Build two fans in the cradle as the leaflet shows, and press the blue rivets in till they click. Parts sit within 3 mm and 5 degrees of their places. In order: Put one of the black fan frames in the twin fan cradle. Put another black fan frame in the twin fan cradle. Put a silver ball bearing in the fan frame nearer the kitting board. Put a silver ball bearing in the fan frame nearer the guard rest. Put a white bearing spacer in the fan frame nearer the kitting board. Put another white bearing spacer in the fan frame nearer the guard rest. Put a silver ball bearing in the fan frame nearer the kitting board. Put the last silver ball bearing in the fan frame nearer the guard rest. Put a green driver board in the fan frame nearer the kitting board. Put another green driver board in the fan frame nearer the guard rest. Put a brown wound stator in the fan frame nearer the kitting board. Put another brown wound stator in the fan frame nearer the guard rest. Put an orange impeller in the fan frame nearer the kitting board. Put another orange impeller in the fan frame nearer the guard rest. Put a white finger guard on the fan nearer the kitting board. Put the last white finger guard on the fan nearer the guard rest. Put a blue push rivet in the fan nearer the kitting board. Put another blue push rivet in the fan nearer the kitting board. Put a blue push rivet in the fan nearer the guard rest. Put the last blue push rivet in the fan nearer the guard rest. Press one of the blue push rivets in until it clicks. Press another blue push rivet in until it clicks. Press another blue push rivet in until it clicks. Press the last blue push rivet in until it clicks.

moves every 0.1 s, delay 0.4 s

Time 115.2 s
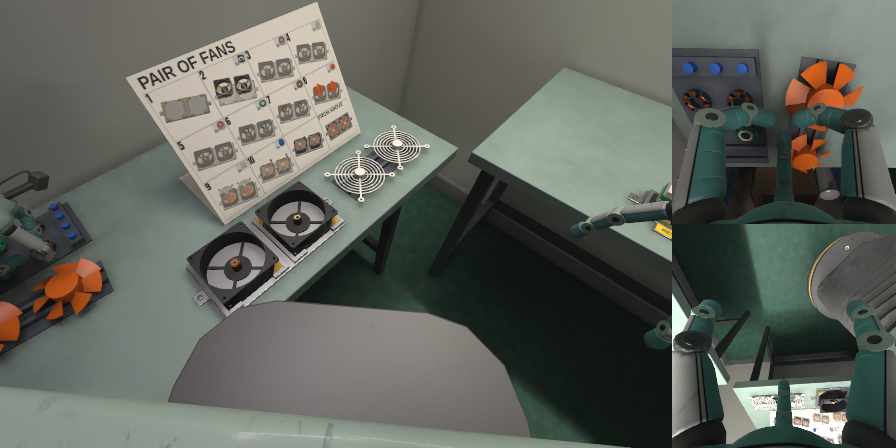C555 R596586291500600500401500484142t500418647i571541647m429541647e646542244 L367618315501600500597499476021t500518632i516491632m484491632e357549246

L427500498
L428503497
L434509497501500501500
L443515497
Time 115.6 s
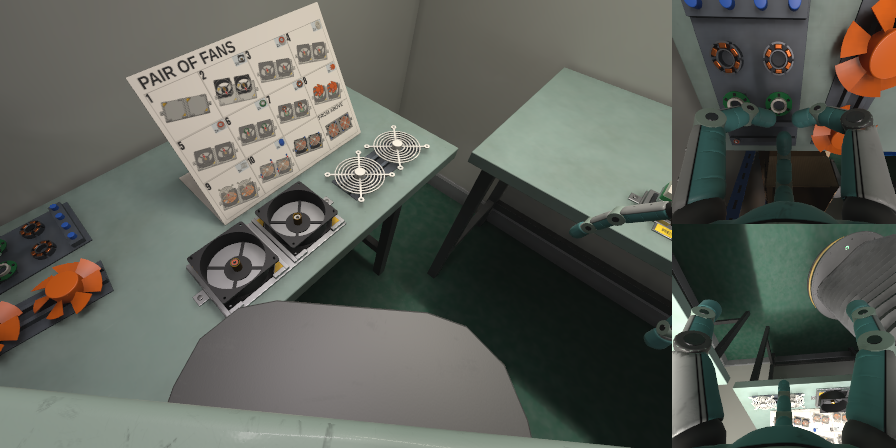C555 R596586291500600500401500484142t500418647i571541647m429541647e646542244 L344618314501600500597499476021t500518632i516491632m484491632e357549246

L460519498
L475520498
L489515499
hold
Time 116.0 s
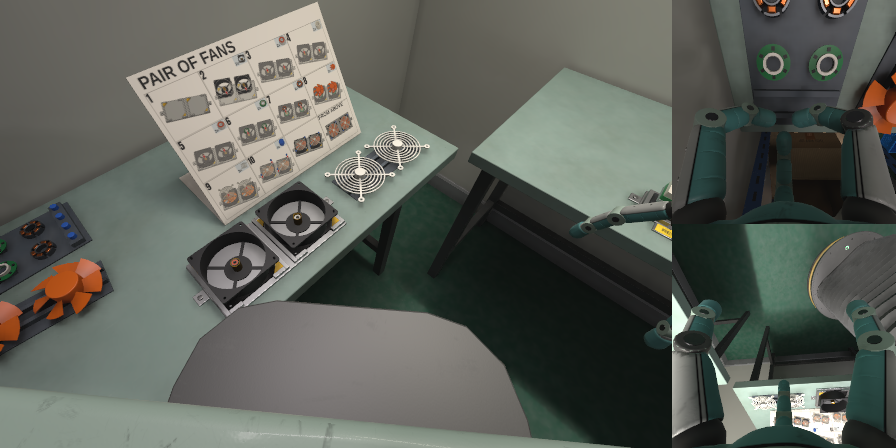C555 R596586291500600500401500484142t500418647i571541647m429541647e646542244 L323620314501600500597499476021t500518632i516491632m484491632e358551253

L499502499
hold
hold
hold
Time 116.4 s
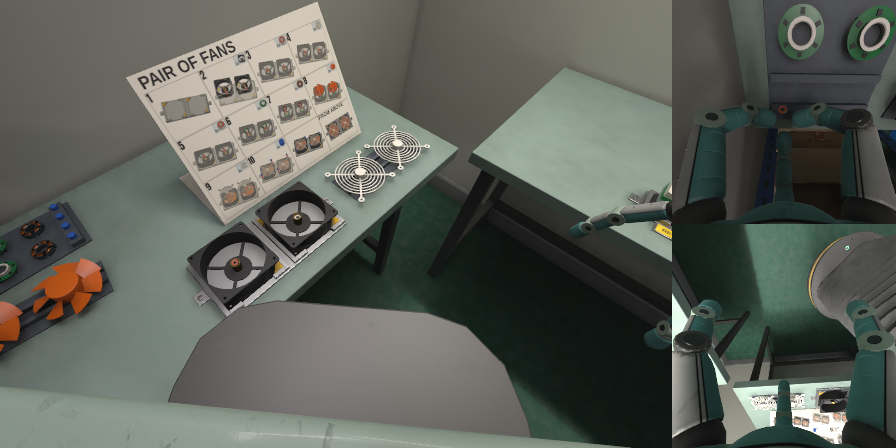C555 R596586291500600500401500484142t500418647i571541647m429541647e646542244 L317626314500600500597500476021t500518632i516491632m484491632e359553258

hold
hold
L502498499
L503498499
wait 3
L501503499
L501509500
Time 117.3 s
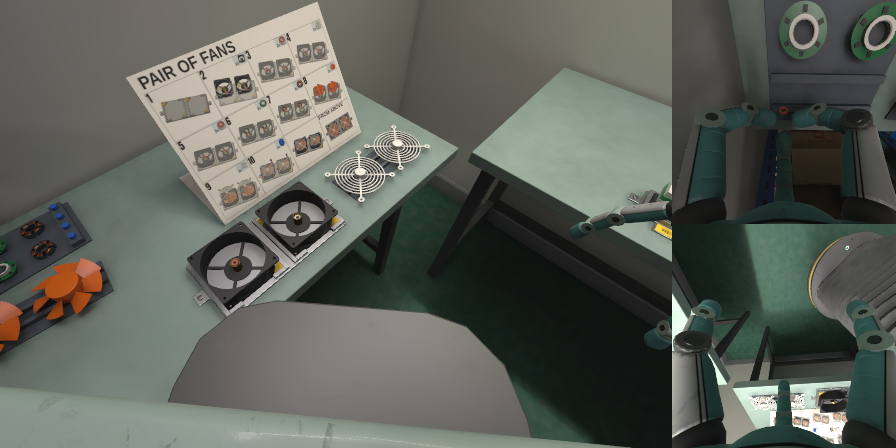C555 R596586291500600500401500484142t500418647i571541647m429541647e646542244 L317626314500600500597500476021t500518632i516491632m484491632e359553258

L501514500
L501515500
L501513499
L501510499
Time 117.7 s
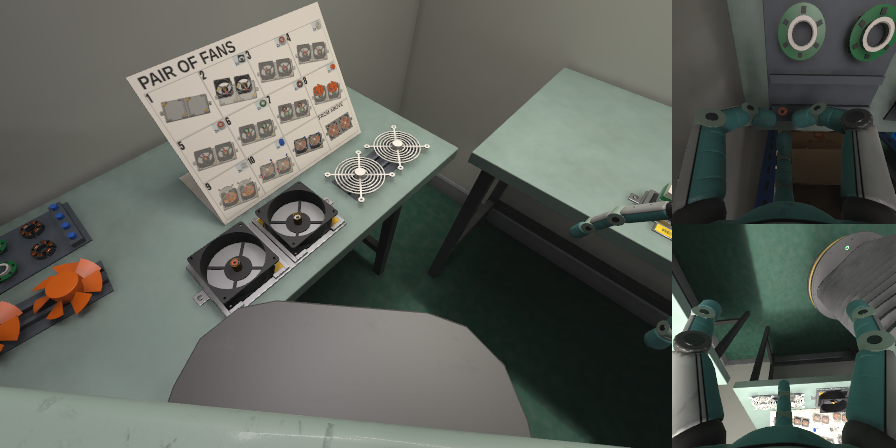C555 R596586291500600500401500484142t500418647i571541647m429541647e646542244 L317627314500600500597500476021t500518632i516491632m484491632e359554258

L501506499
hold
hold
hold
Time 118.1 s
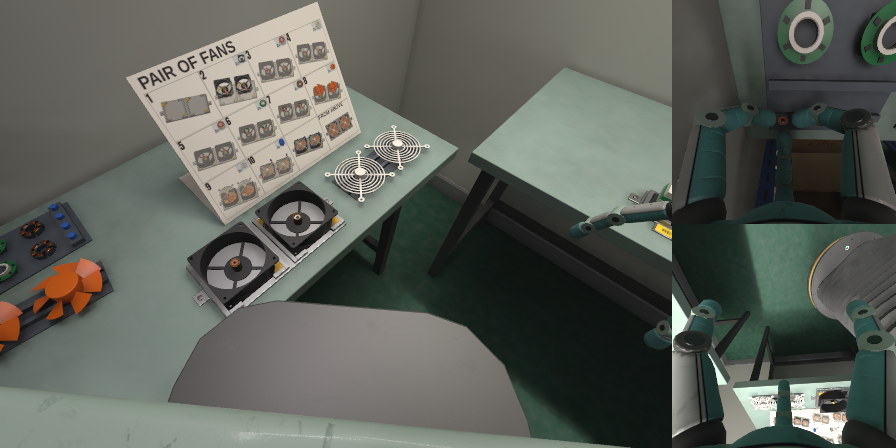C555 R596586291500600500401500484142t500418647i571541647m429541647e646542244 L317632314500600500597500476021t500518632i516491632m484491632e359555260

hold
Lt500495500i496502500m504502500
hold
Lm504502500
Lt500496500i496502500m504502500
Lt500496500i496502500m504502500
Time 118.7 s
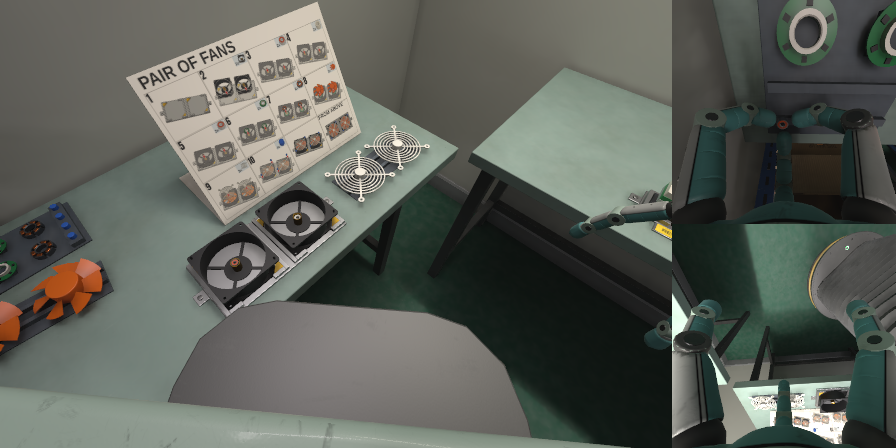C555 R596586291500600500401500484142t500418647i571541647m429541647e646542244 L317633314500600500597500476021t500518632i516491632m484491632e359555260

Li496502500m504502500
Lt500500499i499500499m501501499
Lt500498498i496502496m504503496
hold
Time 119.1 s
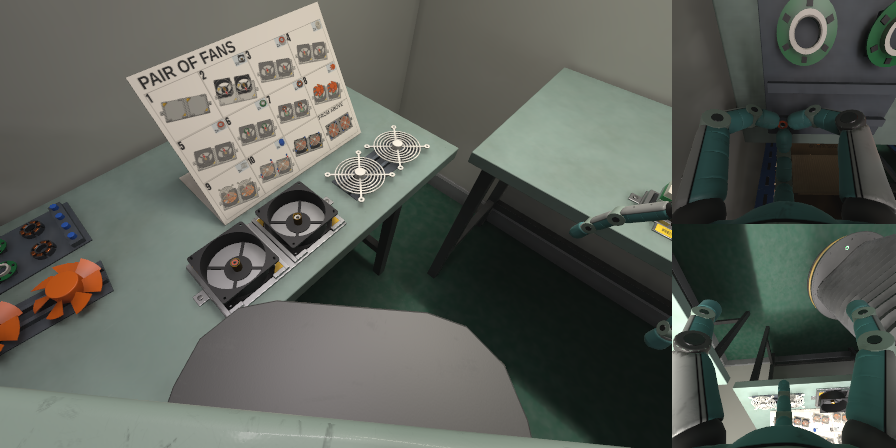C555 R596586291500600500401500484142t500418647i571541647m429541647e646542244 L317633314500600500597500476010t500512632i512493632m489493633e359555260

Lt500497499i496503498m504502498
Lt500497498i495503497m505502497
Lt500496498i494504497
Li494504496m506503496
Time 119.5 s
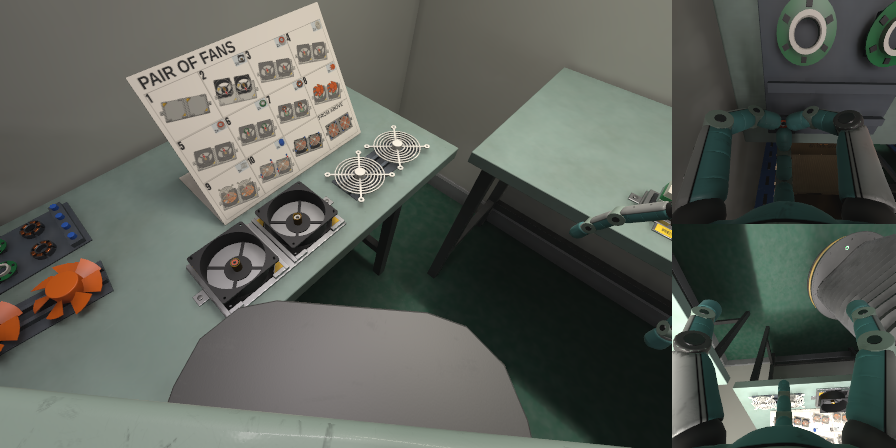C555 R596586291500600500401500484142t500418647i571541647m429541647e646542244 L317633314500600500597500476007t500511632i511494632m490495632e359555260

Lt500495497i493505496m507503496
Li492505494m508504495
L500499499t500494496
L500498499
L500497499
L501496499
L501490499
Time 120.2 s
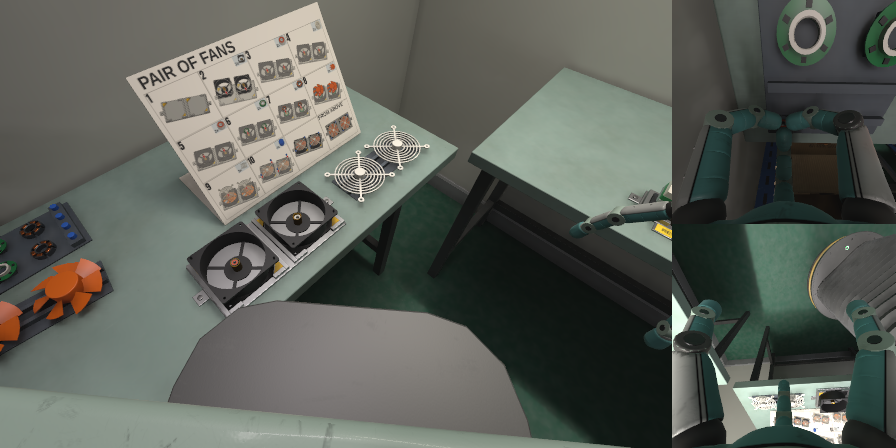C555 R596586291500600500401500484142t500418647i571541647m429541647e646542244 L317632314500600500597500476007t500511632i511494632m490494632e359555260

L501482499
L504470499
L511460500
L525458503
L545466507
L561478509
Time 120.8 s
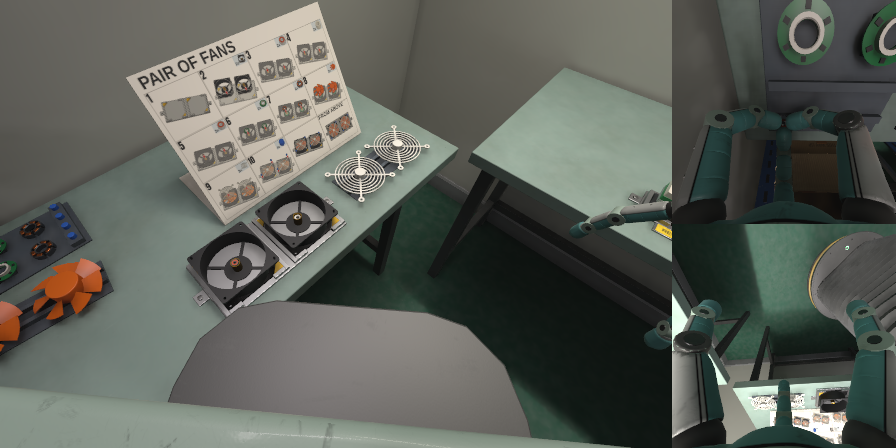C555 R596586291500600500401500484142t500418647i571541647m429541647e646542244 L317630314500600500597500476007t500511632i511494632m490494632e359554259

L571488511
L576494512
L577497512
L577498512
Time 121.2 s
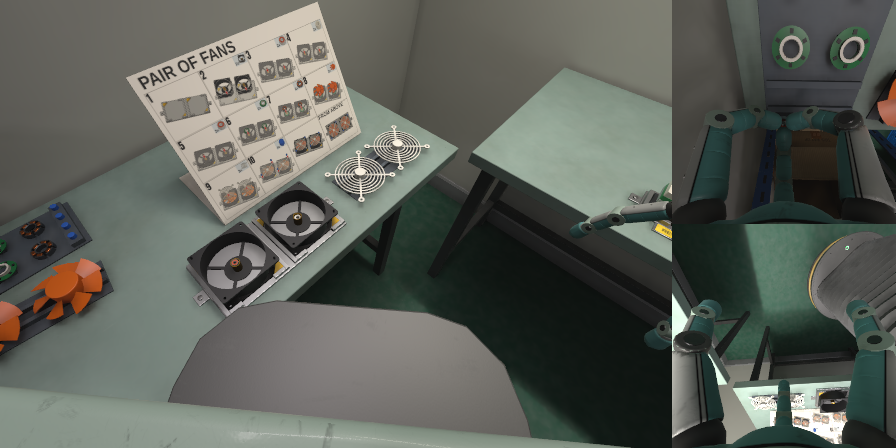C555 R596586291500600500401500484142t500418647i571541647m429541647e646542244 L325619315500600501597500476007t500511632i511494632m490494632e358550252

L577499512
L577499512
L577499512
L577498511
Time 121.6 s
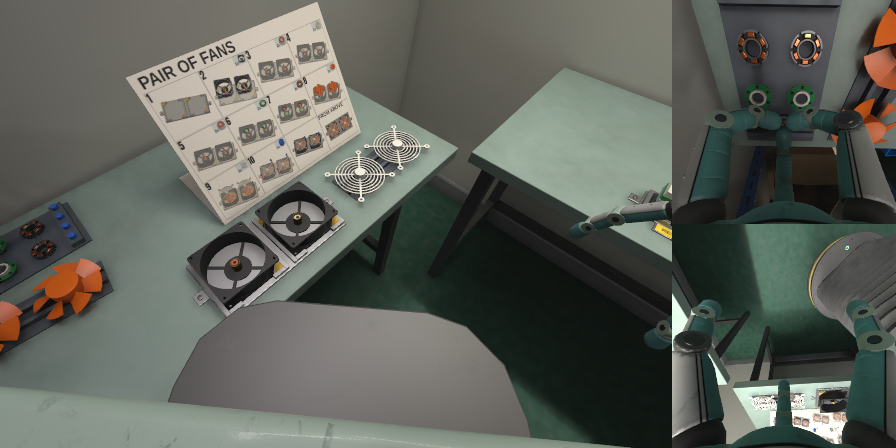C555 R596586291500600500401500484142t500418647i571541647m429541647e646542244 L347617319499600501597501476007t500511632i511494632m490494632e357549250

L577498512
L576498512e509509539
L576499512e513507545
L576499512e516507548
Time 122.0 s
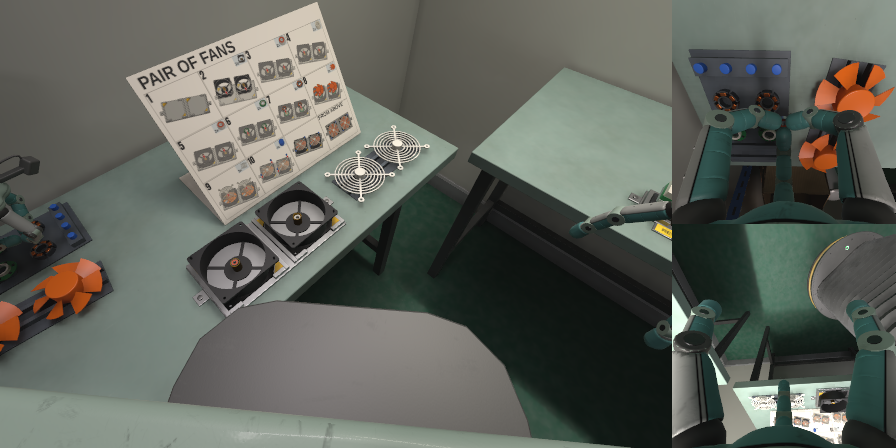C555 R596586291500600500401500484142t500418647i571541647m429541647e646542244 L371617323500600500597501476007t500511632i511494632m490494632e358551255

L576498512e520508552
L576498512e524512554
L576498511e529512557
L576499512e534514558
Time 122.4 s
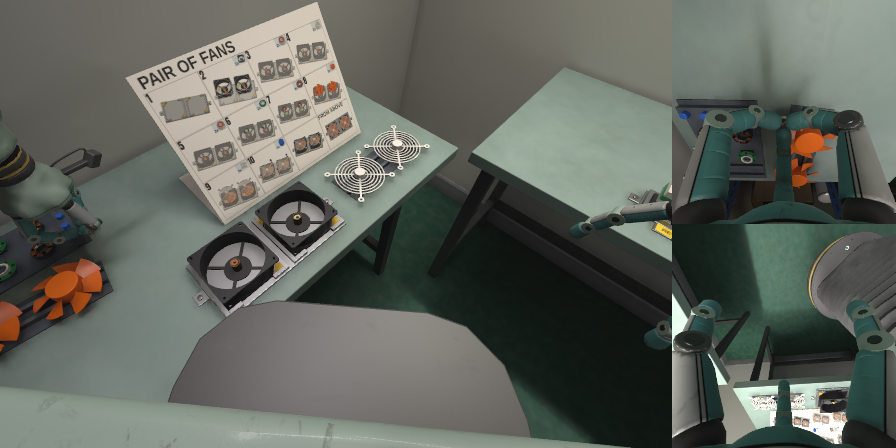C555 R596586291500600500401500484142t500418647i571541647m429541647e646542244 L394617327500600500597500476007t500511632i511494632m490494632e361553267

L577500511e537512558
L576499512e544512559
L577499512m507506494
L576498512
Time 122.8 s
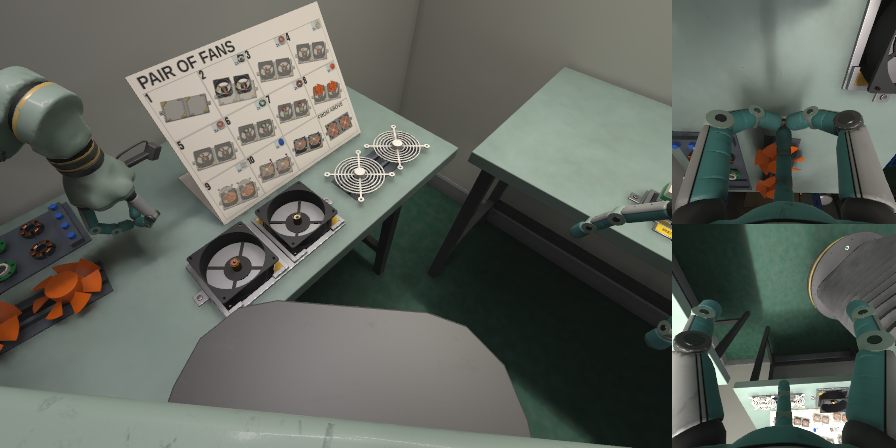C555 R596586291500600500401500484142t500418647i571541647m429541647e646542244 L417617331500600500597500476007t500511632i511494632m490494632e368557283

L576498512
L576499512
L576499512
L573500511
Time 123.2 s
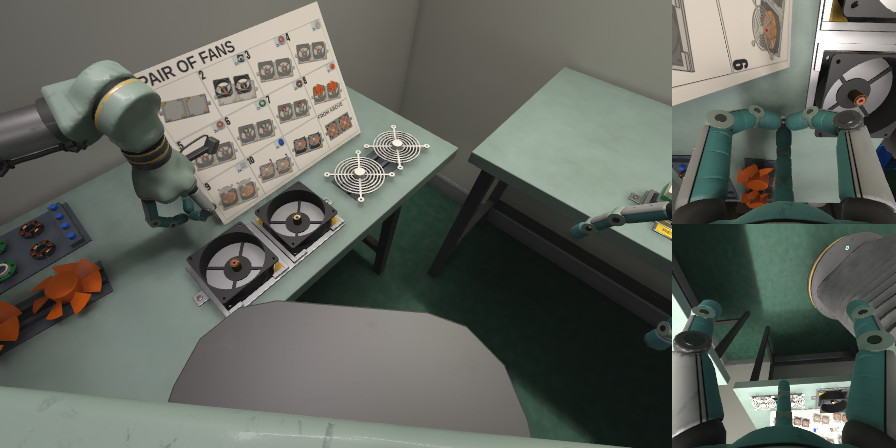C555 R595587291500600500401500484142t500418647i571541647m429541647e646542244 L440617335500600500597500476007t500511632i511494632m490494632e382560301

L568503510
L556508508
L540513506
L524514503
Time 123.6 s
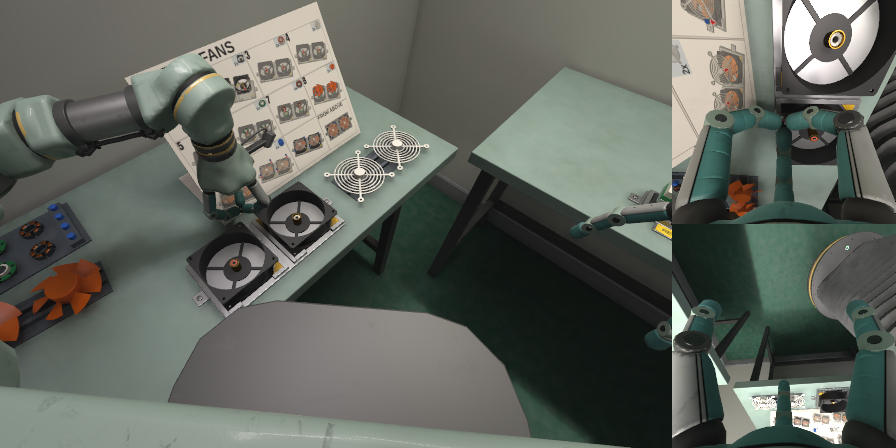C555 R595587291500600500401500484142t500418647i571541647m429541647e646542244 L466617340500600500597500476007t500511632i511494632m490494632e400562315

hold
hold
hold
hold
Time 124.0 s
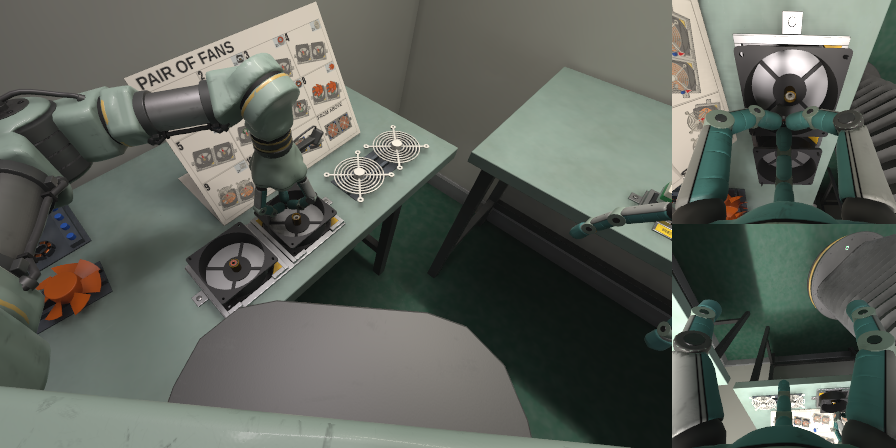C555 R595587291500600500401500484142t500418647i571541647m429541647e645542244 L480620342500600500597501476007t500511632i511494632m490494632e413564322

hold
hold
hold
L497499499
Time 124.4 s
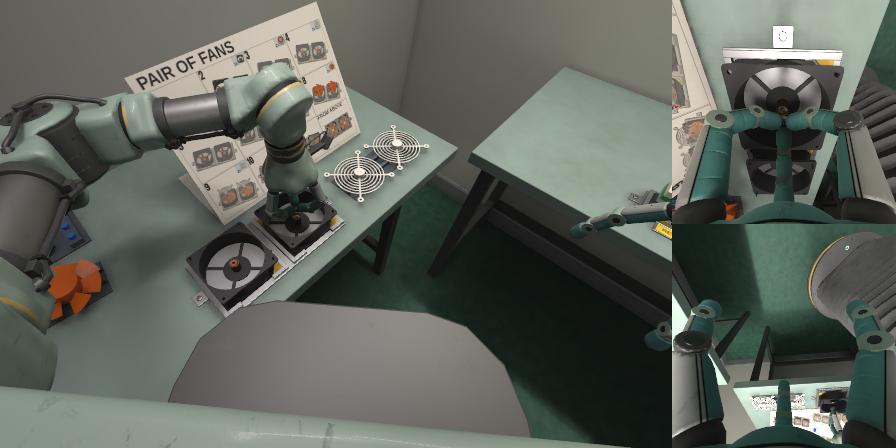C555 R595587291500600500401500484142t500418647i571541647m429541647e646542244 L482622343500600501597500476007t500511632i511494632m490494632e414565322

hold
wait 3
L499505499e502508499
L498510499
L498514499
